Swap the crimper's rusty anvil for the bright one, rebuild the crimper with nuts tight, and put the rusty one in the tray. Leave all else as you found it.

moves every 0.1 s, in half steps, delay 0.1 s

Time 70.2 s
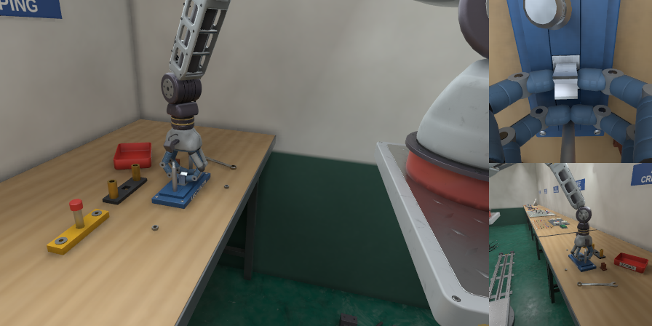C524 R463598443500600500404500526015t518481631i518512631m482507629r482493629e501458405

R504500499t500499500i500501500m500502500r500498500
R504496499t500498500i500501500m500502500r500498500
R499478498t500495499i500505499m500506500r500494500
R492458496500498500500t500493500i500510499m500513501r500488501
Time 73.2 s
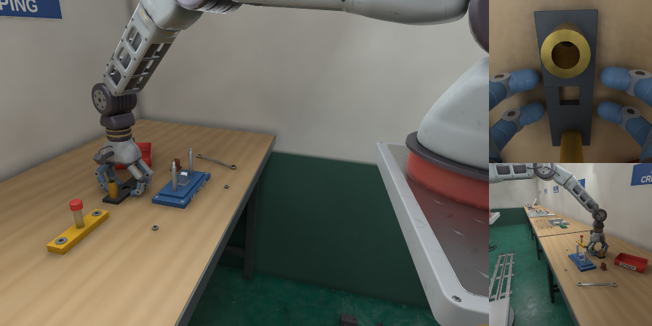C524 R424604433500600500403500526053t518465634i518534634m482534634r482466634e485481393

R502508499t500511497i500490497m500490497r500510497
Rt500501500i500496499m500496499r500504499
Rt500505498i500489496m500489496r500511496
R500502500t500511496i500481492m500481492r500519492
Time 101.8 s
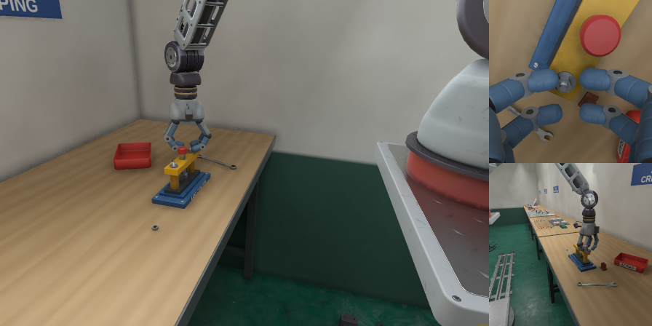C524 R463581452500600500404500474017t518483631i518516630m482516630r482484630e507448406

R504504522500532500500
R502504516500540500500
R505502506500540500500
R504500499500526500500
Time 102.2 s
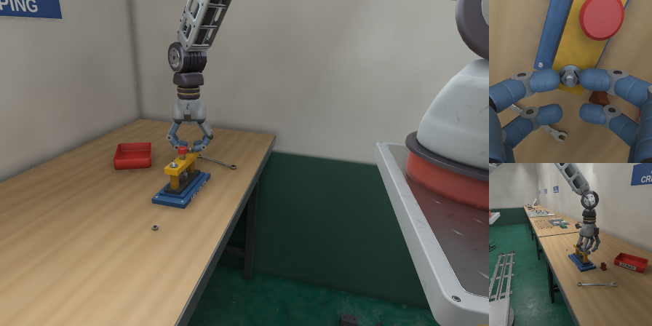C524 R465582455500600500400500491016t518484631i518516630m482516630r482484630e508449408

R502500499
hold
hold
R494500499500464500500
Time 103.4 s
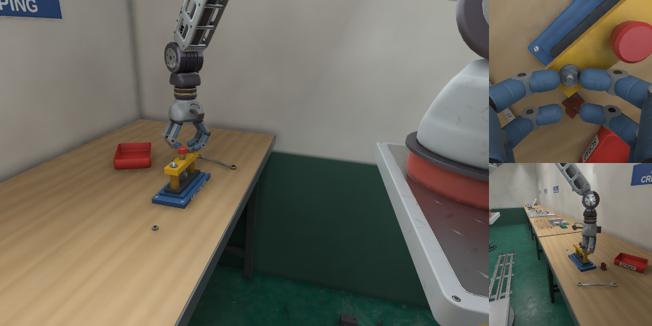C524 R462582455500600500419500441016t518484631i518516630m482516630r482484630e507450407

Rt500504500i500497500m500497500r500503500
Rt500505500i500495500m500495500r500505500
R500500500500502500500
Rt500499500i500495500m500495500r500505500
R500502500500502500500i500501500m500495500r500505500
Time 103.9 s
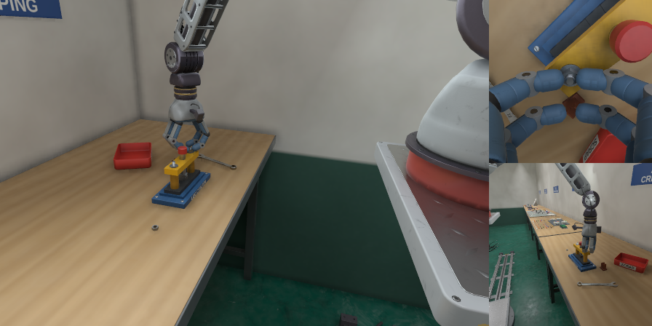C524 R463582455500600500419500442010t518487631i518513631m482512630r482488630e507450407

R500502500500504500500m500495500r500505500
R501502502m500495500r500505500
R501502502500504500500t500501500i500498500m500499500r500501500
Rt500507497i500489495m500492495r500508495
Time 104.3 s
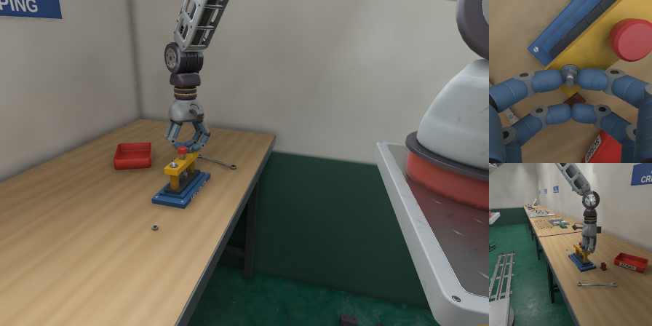C524 R463582455500600500418500443012t518486631i518514631m482507631r482493631e507450407

R500502500500504500500t500513493i500481489m500484488r500516488
R503502500500516500500t500516490i500477484m500480484r500520484
R505500504500540500500t500514490
R508500504500558500500t500515490i500477484m500480485r500520485
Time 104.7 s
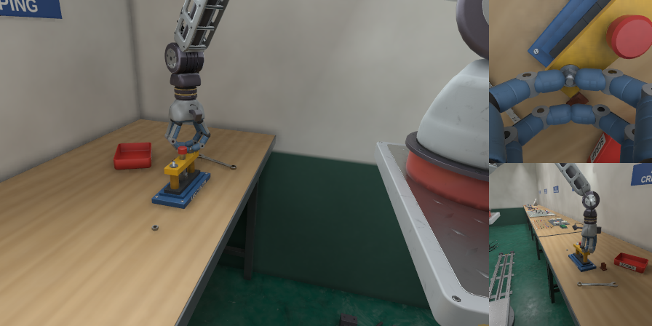C524 R463582455500600500413500450008t518488630i518512630m482506629r482494629e507450407

R510500503500566500500
R510500503500568500500
R511502501500568500500
R510502500500566500500
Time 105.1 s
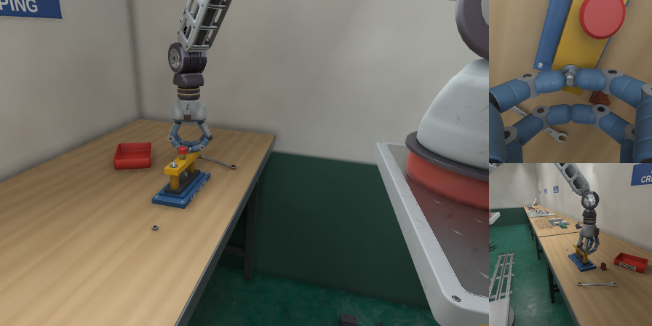C524 R465582455500600500400500494008t518488630i518512630m482506629r482494629e508450408

R509500498500566500500
R509500498502554499500
hold
R502502499500508500500
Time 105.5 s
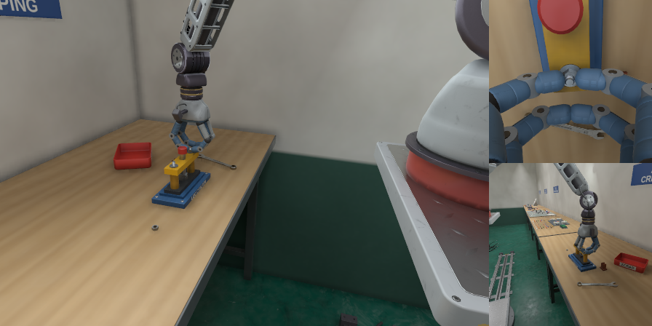C524 R467582455500600500406500533008t518488630i518512631m482506629r482494629e509449408

R500502500
hold
Rt501512493i500481488m500484489r500516489
Rt500504498i500493497m500494497r500506497
R500500500500502500500t500499500i500500501m500500501r500500501
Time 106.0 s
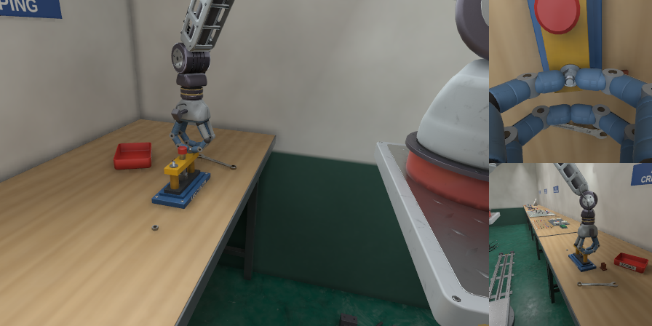C524 R467582455500600500406500534008t518488630i518512631m482506629r482494629e509449408

Ri500501500m500501500r500499500
R500496500500504500500t500499500
R499478496502516499500t500499499i500501499m500501499r500499499
R499456488502532499500t500497499i500503499m500503499r500497499
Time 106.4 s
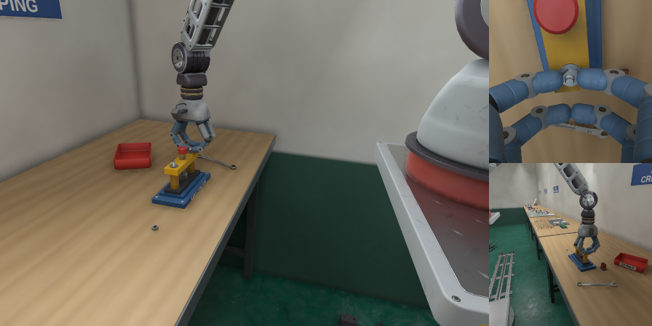C524 R467581455500600499407500536011t518487631i518513631m482507630r482493630e509449408

R494446472501548502500t500495500i500506500m500508500r500492500
R492452453500558500500t500497501i500504501m500509501r500491501
R487468431500574500500i500502500
R483486417500586500500t501500500
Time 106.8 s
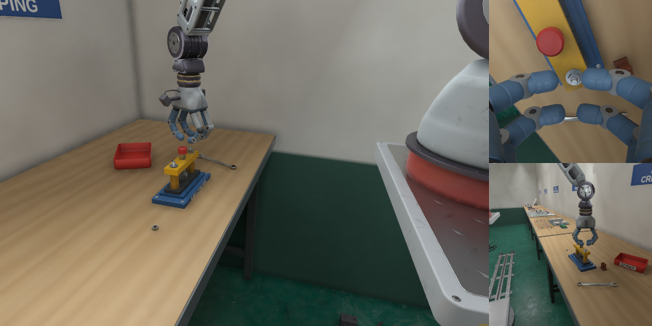C524 R465572448500600500424500565019t518483631i518518631m482514630r482486630e510440403

R482504408500596500500
R482514405500602500500
R485522408500606500500
R484528411500606500500
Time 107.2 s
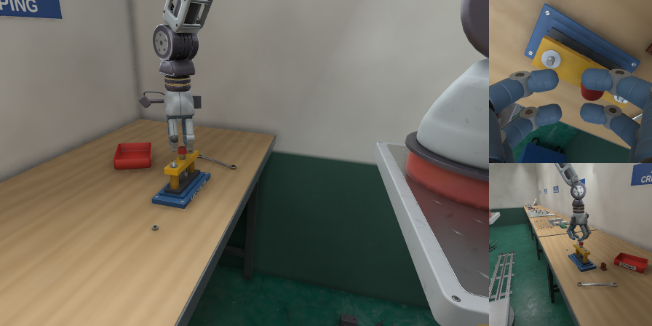C524 R462572430500600500482500598019t519483630i518517630m482517631r482483630e506434394

R484530414500606500500
R484530414500606500500
R484530414500606500500
R484532411500604500500
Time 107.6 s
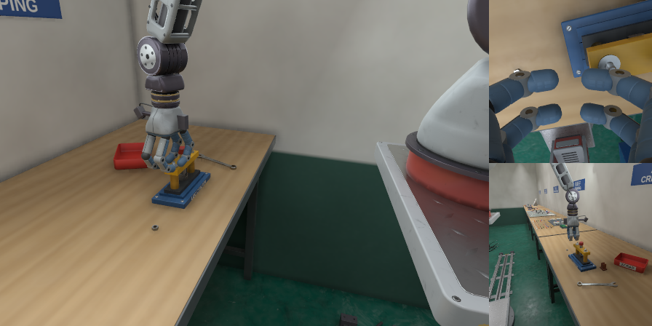C524 R459578413500600500552500585019t519483630i518517630m482517631r482483630e500434386

R484538411501604502500
R484546411501604502500
R486556420498598501500
R487562434498586501500
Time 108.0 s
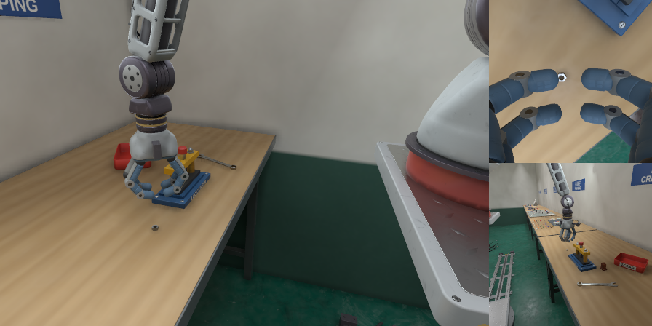C524 R456587395500600501595500530019t519483630i518517630m482517631r482483630e492437378

R491562456500566500500
R496556475500548500500
R498534491500526500500
hold
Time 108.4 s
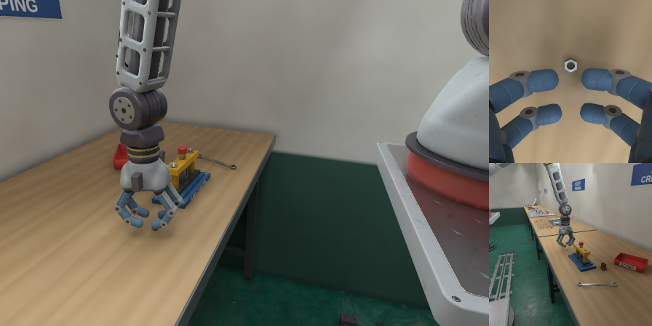C524 R455598387500600500599500488019t519483630i518517630m482517631r482483630e485446374

hold
hold
hold
R500520500
R501536502500496500500
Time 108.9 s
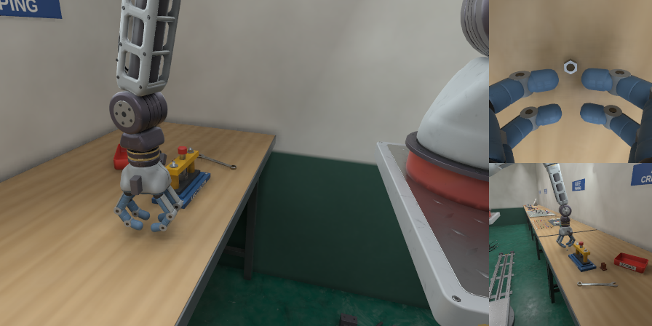C524 R454599387500600500599500486019t519483630i518517630m482517631r482483630e484447374

R501540502
R500524500
R500512500
hold
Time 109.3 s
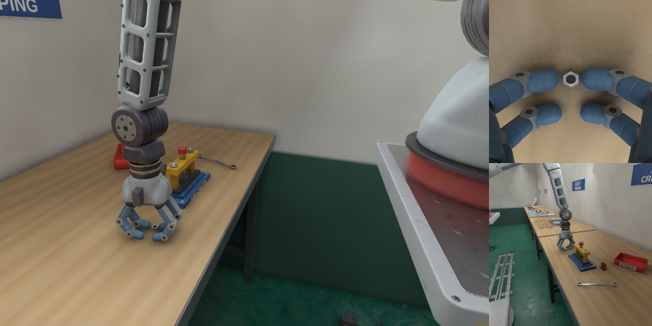C524 R454605387500600500599500488019t519483630i518517630m482517630r482484630e482453375

hold
Rt500504500i500497500m500497500r500503500
Rt500506500i500495500m500495500r500504500
hold
Ri500496501m500496501r500504501
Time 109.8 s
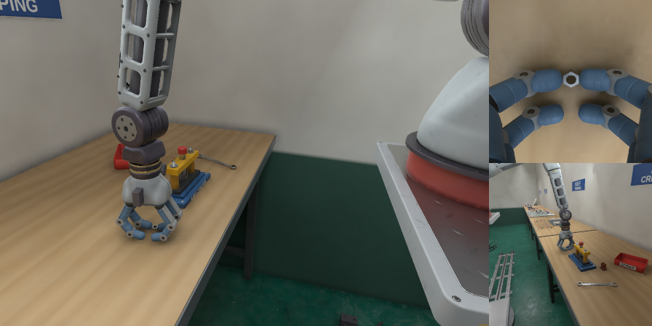C524 R455605387500600500599500488012t519487630i518515630m482514630r482486630e482453375

Rt500498501i500501501m500496501r500504501
Ri500501500m500496500r500504500
Rm500495500r500505500
Rm500495500r500505500
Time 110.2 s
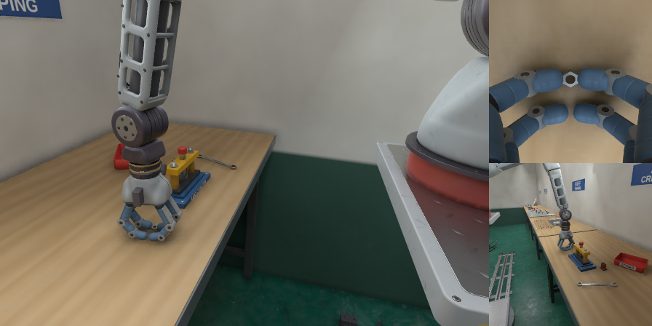C524 R455605387500600500599500488012t519487630i518514630m482509630r482490630e482453375

Rm500495500
Rt500501500i500498500m500499500r500501500
Rt500504499i500494498m500496498r500504498
hold
R502502499
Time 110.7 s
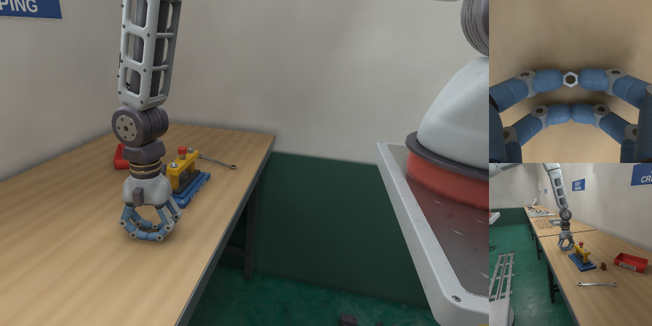C524 R455605387500600500599500488011t519487630i518514630m482506630r482493630e482453375

R502498499t500503499m500496498r500504498
R501484502
R500460510
R503436530500498500500
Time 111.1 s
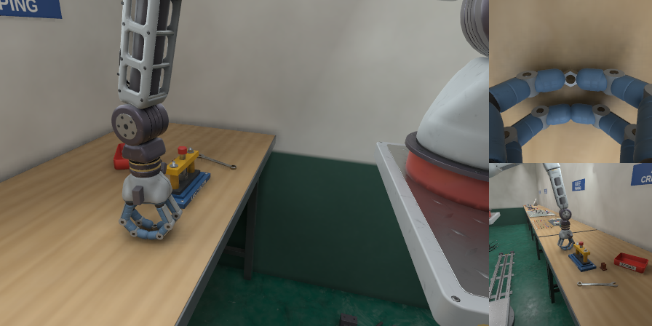C524 R455603387500600500599500488009t519488630i518513630m482506630r482494630e483452375

R507420558500496500500
R510416581500494500500
R513422599500494500500
R514430603500494500500
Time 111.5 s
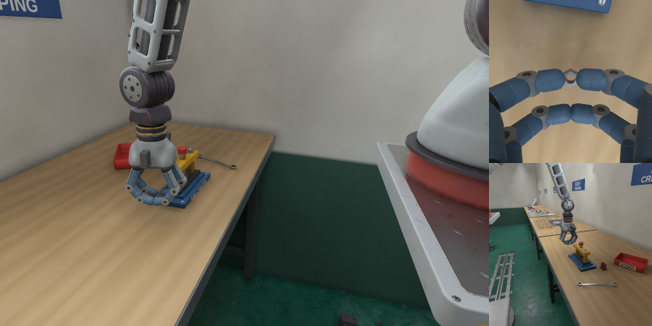C524 R456588399500600500600500491009t519488630i518513630m482506630r482494630e490441379

R514436603500494500500
R511450585
R506474564500498500500
R504496535
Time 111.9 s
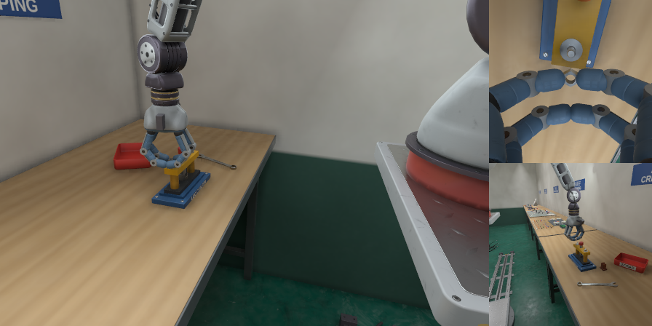C524 R458576418499600500600501494009t519488630i518513630m482506630r482494630e500434387

R502502516
R501500504502498499500
hold
hold
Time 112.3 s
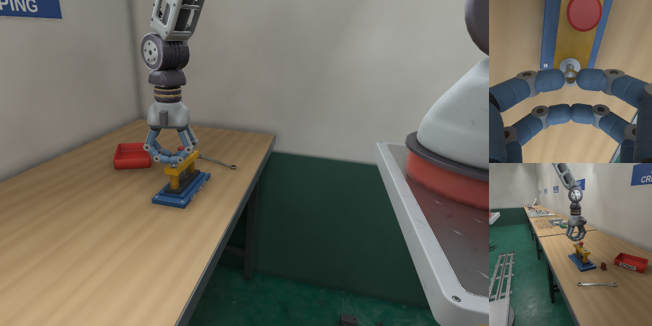C524 R459576422500600500600500496009t519488630i518513630m482506630r482494630e501435390

R499508498
R499514498
R498516501
R498510501
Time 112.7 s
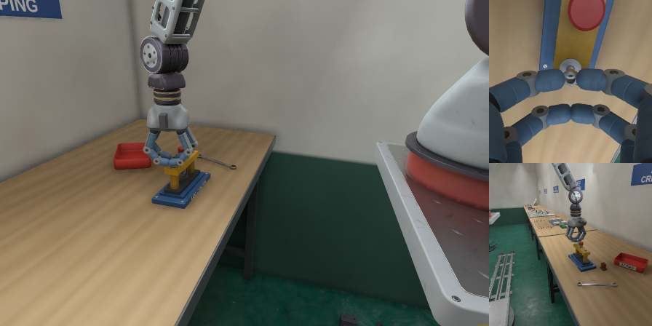C524 R459578421500600500600500496009t519488630i518513630m482506630r482494630e501436390

R500508500
R502508499
R500508500
R500506500t500504498
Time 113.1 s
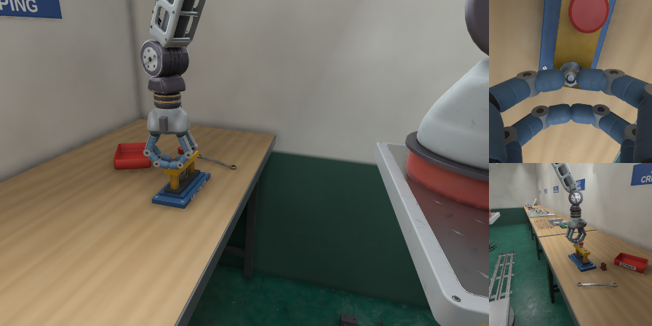C524 R459580421500600500600500496009t519488630i518513630m482506630r482494630e500437390

R500504500
hold
hold
R500500500
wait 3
Rt500502499
R502502499t500501499i500498499m500498499r500502499
Rt500499500i500501500m500501500r500499500
R500502497
R500502490t500499500i500502500m500501500r500499500
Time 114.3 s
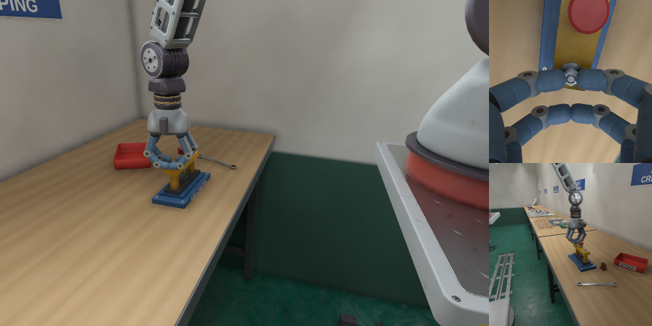C524 R459580422500600501600500496008t519489630i518513630m482506630r482493630e500438390

R501502482t500499500m500501500r500499500
R510500480t500497500i500503500m500502500r500498500
R520500490t500495500i500504500m500504500r500496500
R518500519t500497500m500507500r500493500
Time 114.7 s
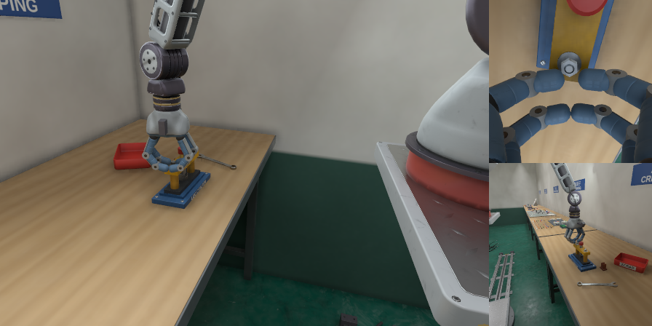C524 R459580419500600500600500496012t519487630i518515630m482508630r482492630e499437389

R504500548i500501500m500507500
R481500550t500502500i500499500
R467502523t500504499i500498500
R467502477t500501500r500499500
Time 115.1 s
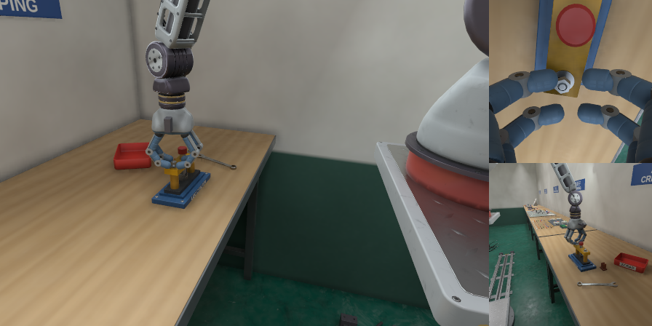C524 R460580425500600500600500496019t519483630i518518630m482515630r482485630e501438392

R488500451
R518500451i500498500
R533502474i500495499
R534500524i500498500
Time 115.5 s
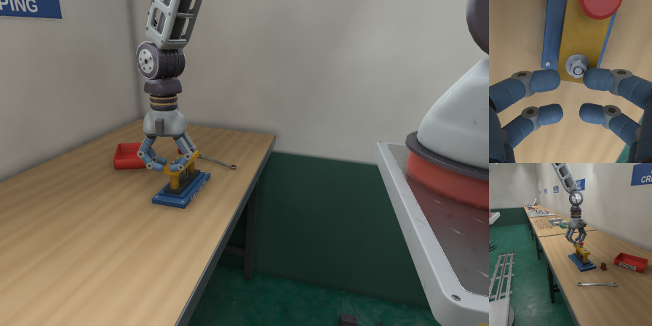C524 R457580418500600500600500496018t519484630i518518631m482516630r482485630e499438389

R514502550
R482502549
R467504526
R466500476
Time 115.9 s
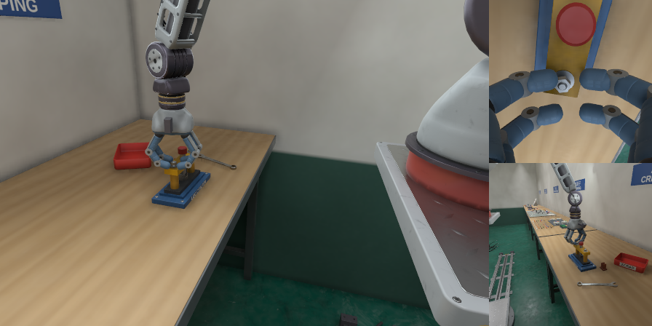C524 R460581425500600500600500496017t518483631i518516630m482516630r482484630e501438392

R488500451
R519500452i500499500
R532502473
R533500523i500498499
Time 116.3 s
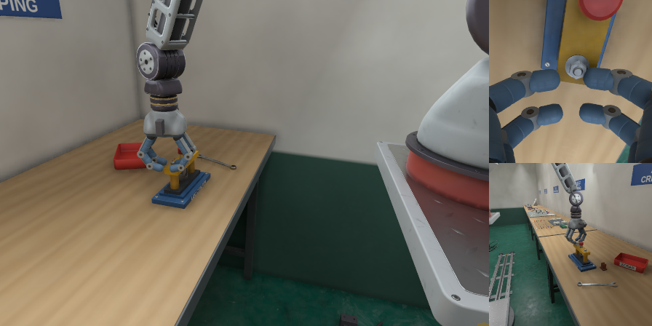C524 R457581418500600500600500496018t519484630i518518631m482516630r482484630e499438389

R512500549
R484500551
R468504524t500503499
R466502476
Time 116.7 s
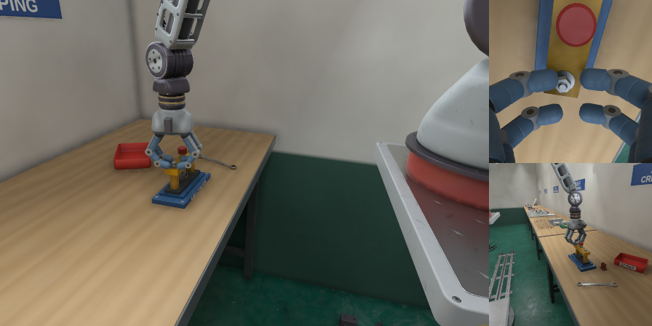C524 R460581425500600500600500496017t518483631i518516630m482516630r482484630e501438392

R486500450
R518500451
R533502474
R534500524
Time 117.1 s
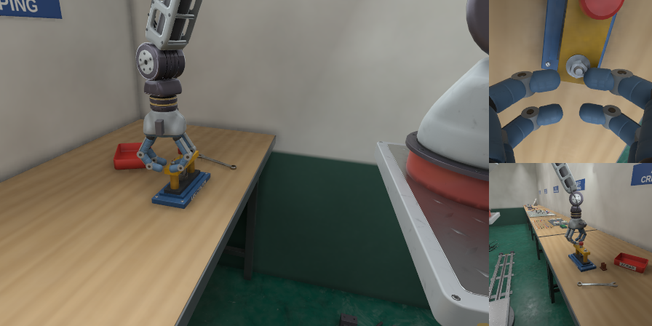C524 R457581418500600500600500496018t518484630i518518631m482516630r482484630e498438389

R514500550
R482502549
R467504523
R466500476
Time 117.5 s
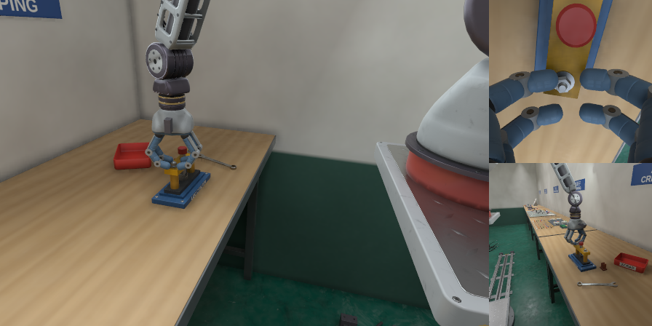C524 R460581425500600500600500496017t518483631i518516630m482516630r482484630e501439392

R488500451
R519502452
R535502473
R534500524
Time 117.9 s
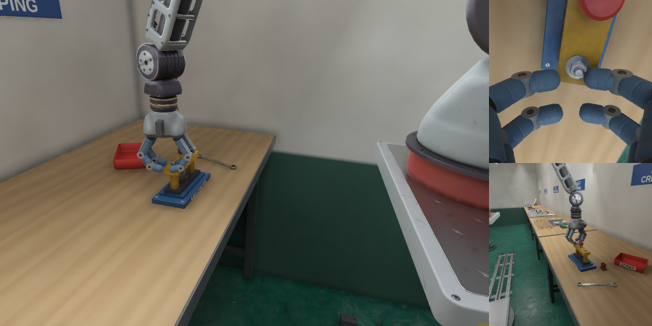C524 R457581418500600500600500496018t518484630i518518631m482516630r482484630e498438389

R512500549
R482502549
R468504524
R467502477
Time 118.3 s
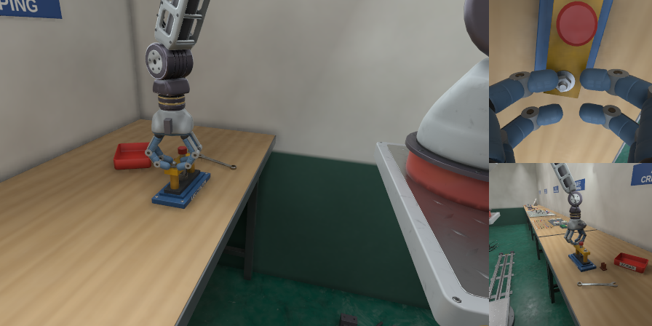C524 R460581424500600500600500496017t518483631i518516630m482516630r482484630e501439392

R488500451
R516500452
R533502474
R534500524
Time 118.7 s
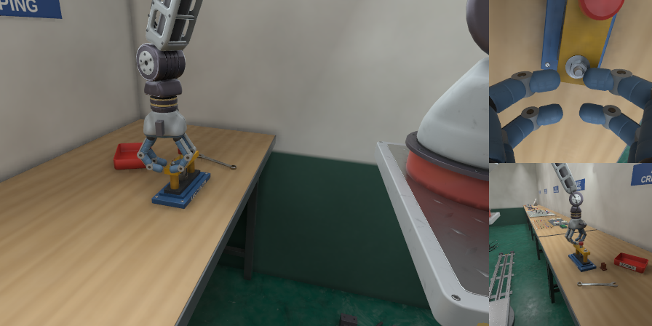C524 R457581418500600500600500496018t518484630i518518631m482516630r482484630e498438389

R515500549
R484502548
R470504523
R469500476
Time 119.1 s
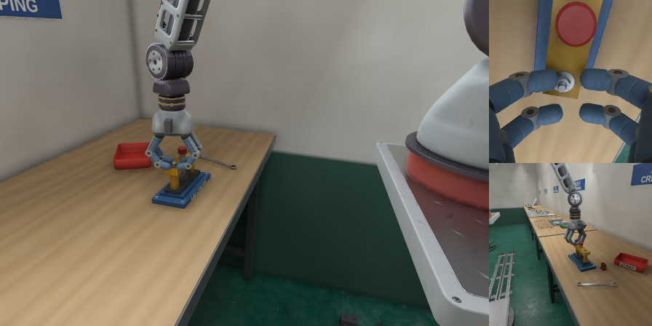C524 R461581424500600500600500496017t518483631i518516630m482516630r482484630e501439392

R487500454
R516500455
R527500479
R528500524
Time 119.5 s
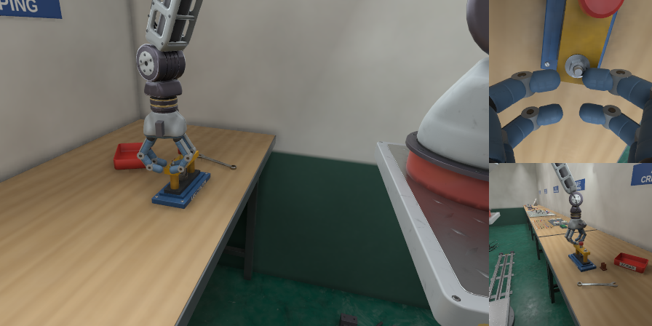C524 R457581418500600500600500496017t518484630i518517631m482516630r482484630e498438389

R511500547
R487500543
R474500515
R474500477
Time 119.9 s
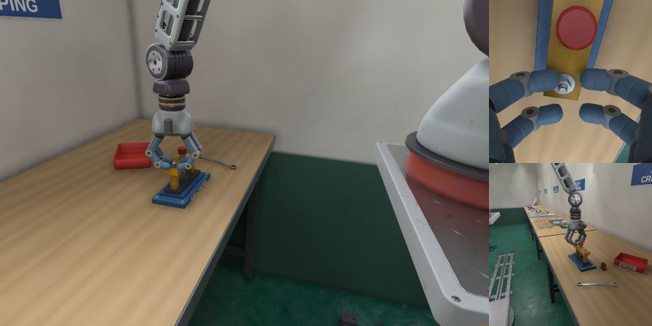C524 R460581424500600500600500496017t518484631i518516630m482516630r482484630e501439392

R490500455
R513500455
R526502472
R526500520
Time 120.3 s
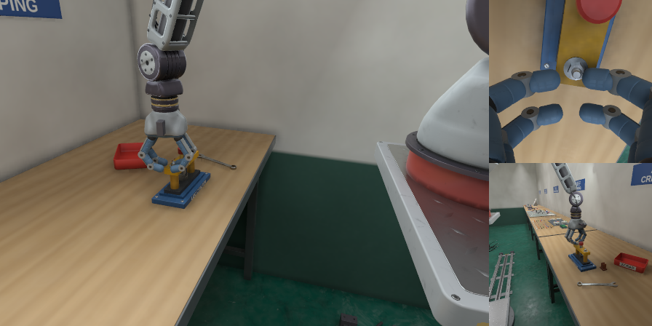C524 R458581419500600500600500496017t518484630i518517631m482516630r482484630e498438389

R513500546
R497500538
R490502513499498498500
R489502489500484500500
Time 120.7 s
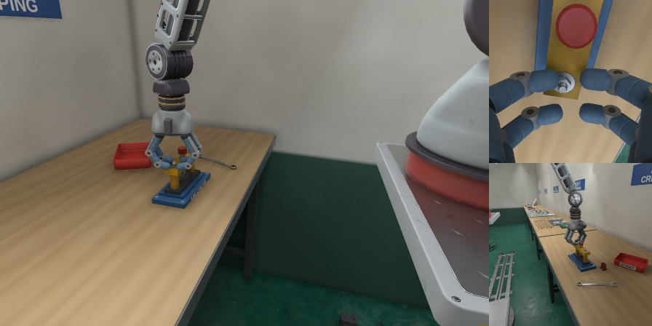C524 R461581424500600500600500496017t518484631i518516630m482516630r482484630e501438392

R498504481500470500500
R505502486500460500500
R506502495500458500500
R506500501498458501500
